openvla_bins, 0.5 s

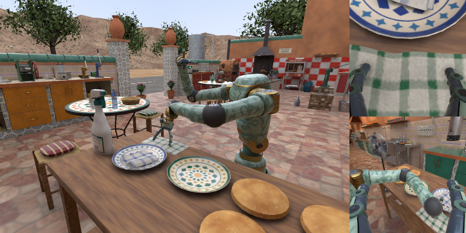R 64 -282 949, 16 35 -93, -99 3 -16, 83, tips 0 -50 96, 0 49 97. L -59 113 829, -34 92 -20, -81 -17 56, 83, tips 0 48 96, 0 -47 97. Camera 1167, 0 -96 -28

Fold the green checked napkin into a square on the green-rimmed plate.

128 128 128 128 128 128 255 128 128 128 128 128 128 128 135 130 128 128 128 255 128 128 128 128 128 128
